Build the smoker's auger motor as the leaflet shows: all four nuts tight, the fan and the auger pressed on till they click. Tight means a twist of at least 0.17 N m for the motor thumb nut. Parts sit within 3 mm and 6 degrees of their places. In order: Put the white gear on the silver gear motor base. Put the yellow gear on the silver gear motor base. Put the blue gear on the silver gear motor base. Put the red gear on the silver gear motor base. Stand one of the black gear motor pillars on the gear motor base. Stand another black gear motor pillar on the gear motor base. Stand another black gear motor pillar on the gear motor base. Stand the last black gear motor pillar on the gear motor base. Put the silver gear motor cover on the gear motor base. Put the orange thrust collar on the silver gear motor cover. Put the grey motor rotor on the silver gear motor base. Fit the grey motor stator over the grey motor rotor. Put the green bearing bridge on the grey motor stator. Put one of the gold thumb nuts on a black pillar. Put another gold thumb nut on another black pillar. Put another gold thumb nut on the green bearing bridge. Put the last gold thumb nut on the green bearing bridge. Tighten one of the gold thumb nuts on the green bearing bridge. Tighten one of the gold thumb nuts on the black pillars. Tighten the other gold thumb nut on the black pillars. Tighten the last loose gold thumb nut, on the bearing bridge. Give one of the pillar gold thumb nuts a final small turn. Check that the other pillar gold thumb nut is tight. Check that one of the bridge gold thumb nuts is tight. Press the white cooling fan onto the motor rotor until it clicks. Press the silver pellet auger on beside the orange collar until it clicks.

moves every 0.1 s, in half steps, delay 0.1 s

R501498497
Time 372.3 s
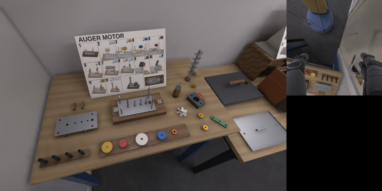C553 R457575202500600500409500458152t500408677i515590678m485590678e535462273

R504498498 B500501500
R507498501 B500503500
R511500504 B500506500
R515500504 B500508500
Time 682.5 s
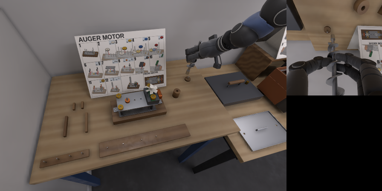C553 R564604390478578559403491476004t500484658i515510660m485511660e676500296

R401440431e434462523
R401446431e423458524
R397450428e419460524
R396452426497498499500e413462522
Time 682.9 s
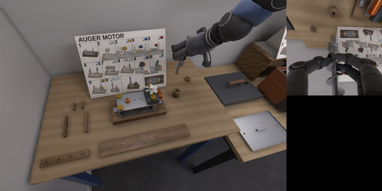C553 R543591377478578558404492475004t500484658i515510660m485511660e663491301

R396456426e408464520
R395464424e403468518
R393470423500498500500e397470516
R394478425e394474513
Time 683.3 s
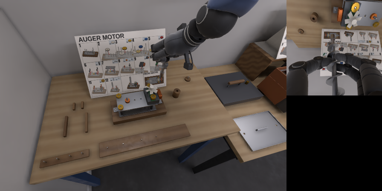C553 R520583362478579557404491474004t500484658i515510660m485511660e643482305

R394486425e389480511
R396502426e385490508
R401520431499498498500e384502506
R420534444e407516507
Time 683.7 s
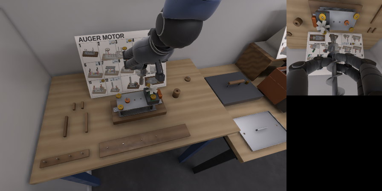C553 R497581346477579557404491474004t500484658i515510660m485511660e618477308

R451536465e442524507
R479526483e475524507
R495512494e494516505
Re501506502
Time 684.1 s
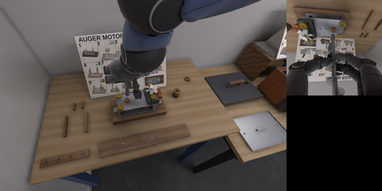C553 R485589339478579557404492473004t500484658i515510660m485511660e603480309

hold
hold
hold
hold
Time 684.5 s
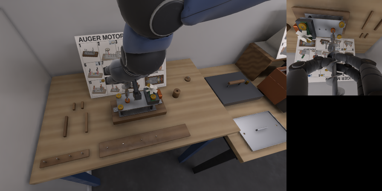C553 R485589339477579557404492473004t500484658i515510660m485511660e602480309

R499498492
R499500487
R499502487503500501500
R499504492
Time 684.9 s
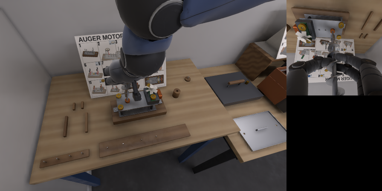C553 R485590338477579557404492473004t500484658i515510660m485511660e602480309

R499508494
R498508496
R499508498
R501506497
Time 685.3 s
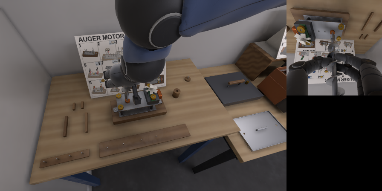C553 R485592337477578558404492473004t500484658i515510660m485511660e601481309

R500508496
R499508494t500506497i500492495
R498508496
R498506496
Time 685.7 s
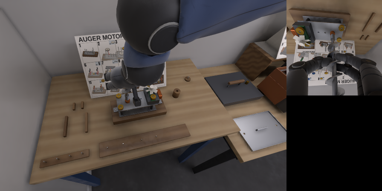C553 R485594337477578558404492473004t500484658i515510660m485511660e601483310

R498506496
R498506496
R500496496
hold
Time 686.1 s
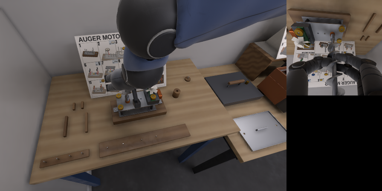C553 R485596337477578558404492473004t500484658i515510660m485511660e601484310

hold
hold
hold
hold
R499500498
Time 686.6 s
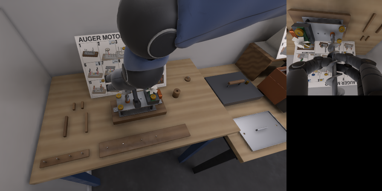C553 R485596337477578558404492473004t500484658i515510660m485511660e601484310

R499506498
R498510496
R498514496
R499516498
R499516498
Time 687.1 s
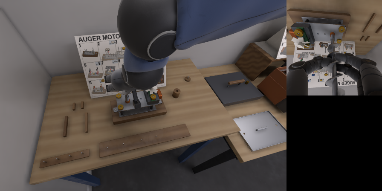C553 R485597337477578558404492473004t500484658i515510659m485510659e601485310

hold
Rt500507497i500494498m500495498
R498504496
R500496496
R498492496
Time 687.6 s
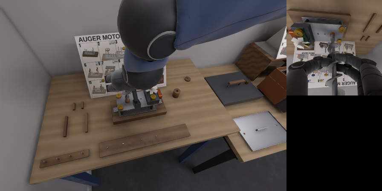C553 R485597337477579557404492473004t500484658i515510659m485510659e601485310

R498490496
R498488496
hold
hold
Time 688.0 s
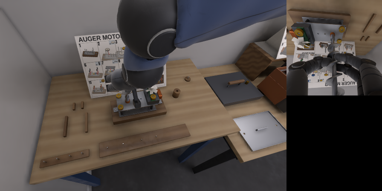C553 R485596337477579557404492473004t500484659i515510660m485510660e601485310

R499494498t500505497i500495497m500496498
R499496498t500502499i500498499m500499499
Rt500499500i500501500m500501500
Rt500498500i500502500m500502500
Rt500496500i500504500m500503500
Rt500496500i500505500m500504500
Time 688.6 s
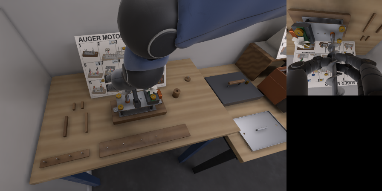C553 R485596337477578558404492473007t500482659i515511660m485512660e601485310

Rt500488501i500514500m500513500
R499496492t500483502i500523499m500518500
R504496476t500482508i500537510m500526511
R512496455497500499500t500476517i500528516m500523516e501492497
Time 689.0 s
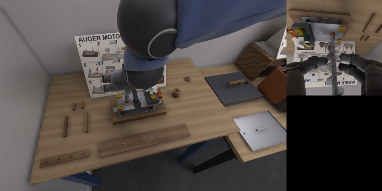C553 R485596336477578558404492473036t500468660i515528660m485526661e601485310

R521488425491500495500t500478514i500523515m500525515e495482494
R526480398480500489500t500486509i500509508e496472491
R530474392465498481500e494448481
R526472403455498474500t500499500e491434475
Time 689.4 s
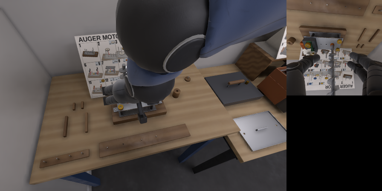C553 R490594319480585549404493473088t500444677i515556677m485554678e600480309

R517474426459498477500t500499499e492454482
R511482451470500483500e490470487
R505490478482500490500e494482492
R500494491491500495500
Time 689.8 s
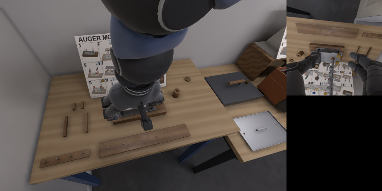C553 R493590305492596527404500473089t500443676i515555678m485555678e598468304

hold
hold
hold
hold
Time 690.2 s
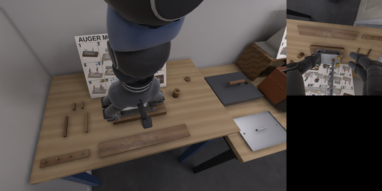C553 R494589305493597525404500473089t500443676i515555678m485555678e598467304

hold
R499498498
hold
hold
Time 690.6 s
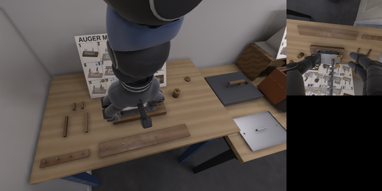C553 R494589305493597525404500473089t500443676i515555678m485555678e598467304

hold
hold
hold
hold
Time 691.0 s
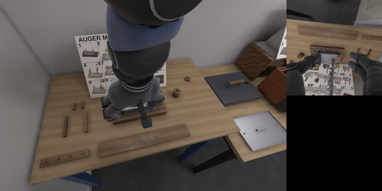C553 R494590305493597524404500473089t500443676i515555678m485555678e598467304

done
